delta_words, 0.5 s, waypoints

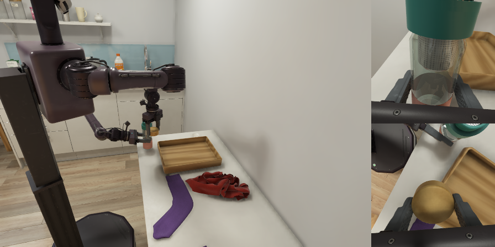R -157 585 990, 0 100 0, 61 0 79, 61. L -212 718 1115, 93 24 27, 28 0 -96, 61. Base. Camera 794, 2 47 88, 100 -5 0

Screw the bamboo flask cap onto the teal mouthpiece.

R left 42 up 28 away 100 ccw 35 close 10 L left 1 close 10 B500500500
